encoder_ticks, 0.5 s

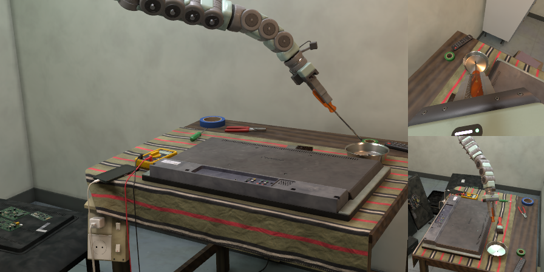R joints 22 17 -29 1 135 12 2, 765 346 974, 54 29 -79, 65 -74 17, 25. Torso joints 495. Base. Camera 1452 -1513 1438, -52 81 -29, 85 53 -4
2296,2245,1720,2057,3586,2187,2076,25,495,0,0,2048

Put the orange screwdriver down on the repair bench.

2367,2219,1684,2064,3484,2197,2097,15,493,0,0,2048
